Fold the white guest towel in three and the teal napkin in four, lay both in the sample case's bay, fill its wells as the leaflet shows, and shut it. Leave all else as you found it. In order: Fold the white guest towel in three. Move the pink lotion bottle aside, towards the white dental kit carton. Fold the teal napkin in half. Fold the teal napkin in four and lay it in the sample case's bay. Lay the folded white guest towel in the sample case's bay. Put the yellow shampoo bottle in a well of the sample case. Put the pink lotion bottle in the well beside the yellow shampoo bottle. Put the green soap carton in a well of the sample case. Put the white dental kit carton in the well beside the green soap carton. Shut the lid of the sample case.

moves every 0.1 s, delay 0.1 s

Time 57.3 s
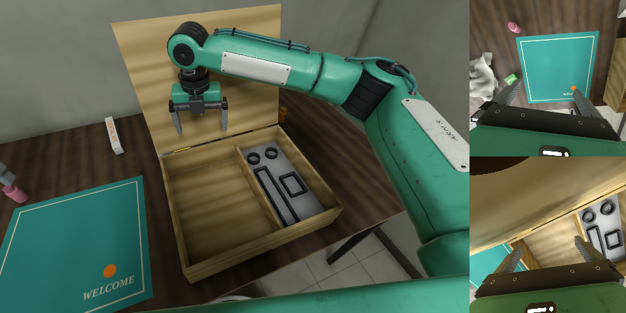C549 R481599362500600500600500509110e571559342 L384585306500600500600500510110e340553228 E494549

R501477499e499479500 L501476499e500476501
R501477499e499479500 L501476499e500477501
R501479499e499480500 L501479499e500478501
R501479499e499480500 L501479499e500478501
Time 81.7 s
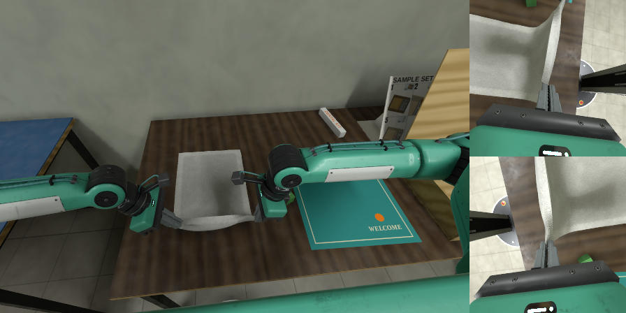C549 R519642318479598493490505599004e622583320 L463642313550586500510495401003e353574278 E494549

hold
hold
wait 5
R499501508497500499500 L499500509498500500500
R498502519495500499500 L499502519495500500500
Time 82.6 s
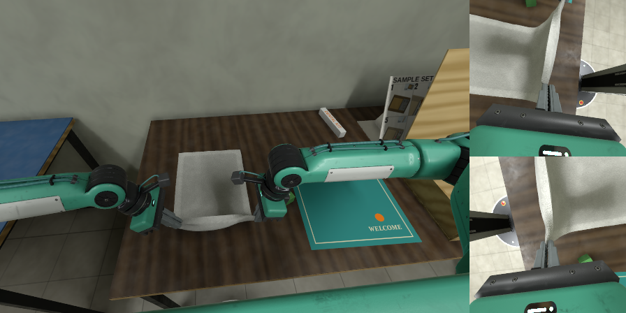C549 R519642318479598493490505599004e622583320 L463642313550586500510495401003e353574278 E494549

R498505530493500499500 L498505530493500500500
R498508535491500499500 L497508536492500499500
R497512536490501499500 L497512537491500499500
R496515535490501499500 L497515536490499499500e519508524
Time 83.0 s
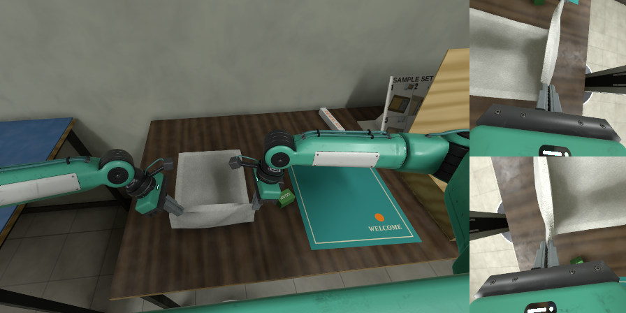C549 R518644330481597483490515598004e619584322 L462644325551586492509485402003e357575284 E494549

R497518534490500499500 L498517535490499500500
R497520532490500499500 L498520533490500500500
R498524530490500499500 L498523531490500499500
R498526528490500499500 L498526528489500499500
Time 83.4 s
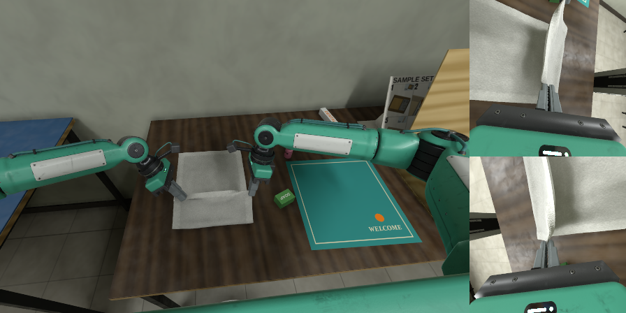C549 R516654347482592466491533594004e608589327 L461654342552582477509468406003e369582296 E494549

R498526523490500499500 L498526524490500500500
R498525519491500499500 L498525519491499500500e527516519
R499521513492500499500 L499521513492499500500
R499516507494500499500e479507505 L500515508494500500500
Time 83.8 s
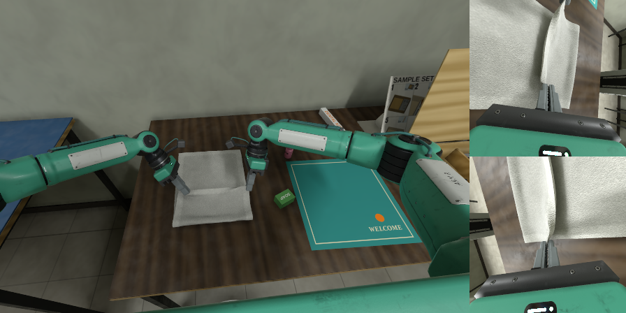C549 R515664356483587454491545589004e599594329 L460664351553577466508455411003e377588302 E494549

R500508503 L500508503
hold
hold
R500499499499500500500
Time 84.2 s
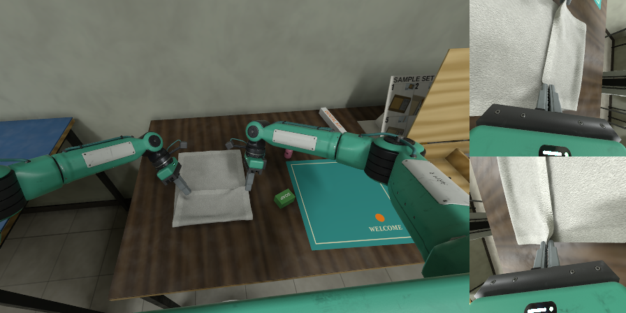C549 R515668358484585450492550586004e594595330 L460668353554575462508450414003e382591305 E494549

R500499499
hold
hold
hold
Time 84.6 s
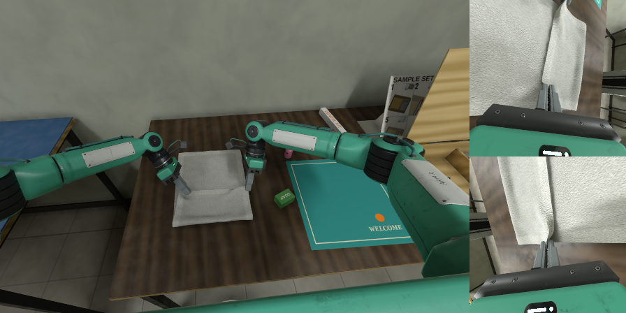C549 R515668358484585449491550586004e594596330 L460668353554575462508450414003e382591305 E494549

R498499505 L498498505
R496499511500500500510 L496499511500500500510
R497499511500500500506 L496499511500500500507
R500498509500500500514 L497498508500500500508
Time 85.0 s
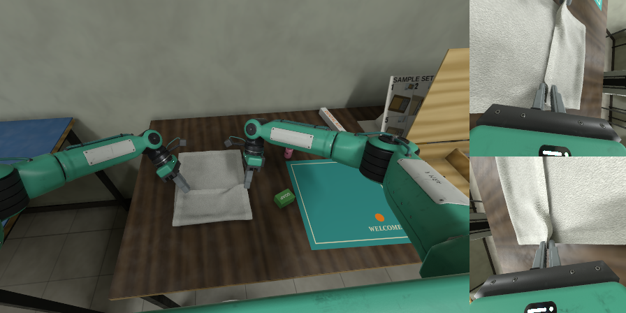C549 R514668361484585449491550586013e592596331 L459668357554575462508450414013e383591306 E494549

R502496506 L497495506
R504493506 L495493506
R507487511 L491487510
R509481517501500500517 L488480514500500501517
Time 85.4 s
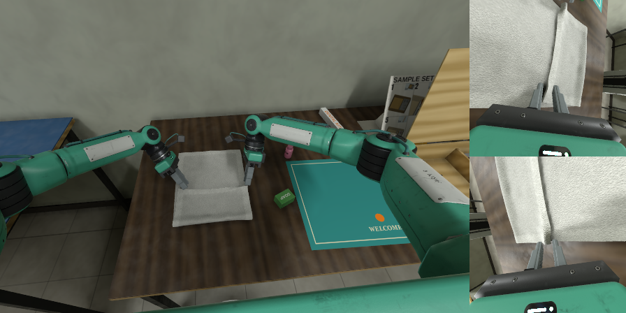C549 R515666365484584449491550586020e590595331 L457666360554575462508450414021e384591307 E494549

R507475522503500500500 L488475520502501503500e506482510
R503473526506501501517 L491472525505502507516
R497474529509500502500 L495473530508502511500
R492480531511500502500 L498478532510503513500
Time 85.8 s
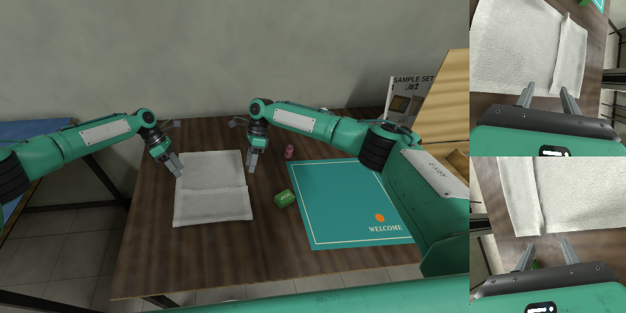C549 R517656375482587454491545589054e590589333 L452656370548580465510455411054e386584310 E494549

R488487534512500503500e482489508 L498486535511504514500
R487495536511501503500e477491508 L498494538511504515500
R487502537512501503500 L498502538511504515500
R488509536512500502500 L498507537511504515500
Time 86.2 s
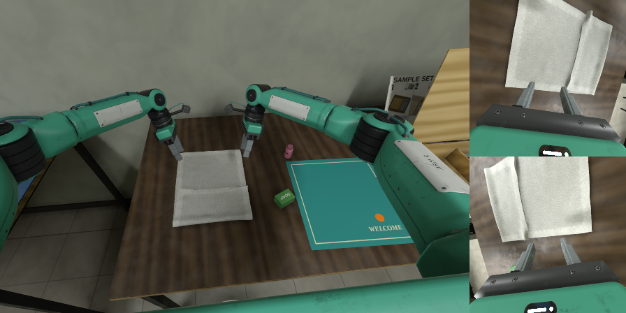C549 R512652391479593469490529595054e584584336 L451652386528593476513472405054e395575318 E494549

R489516532512500502500 L498514534510505515500e545499518
R490520528511500503500 L499518529509504515500
R493519520509500502500 L499517521508503512500
R496514512507501501500 L499514512506502508500
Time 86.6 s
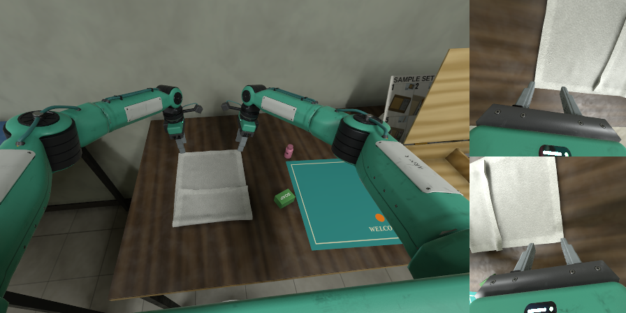C549 R508659404476596484489514598054e574586337 L450658399506599487511487402054e411574324 E494549

R498507505 L499507505503501504500
L500502500
hold
hold
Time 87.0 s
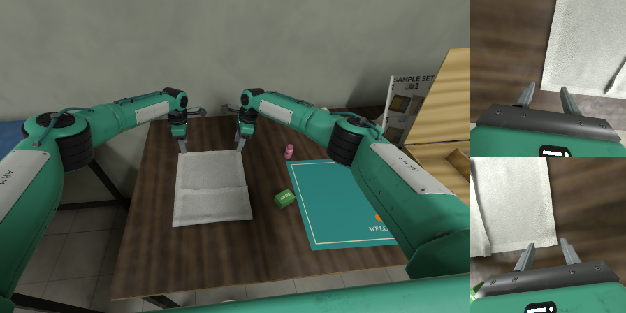C549 R507662407475596489490509599054e571588337 L450662402501600491510491401054e417576325 E494549

R499506499 L497507496
R498513499 L493515494
R498517499 L492520494
R499517499 L493520495
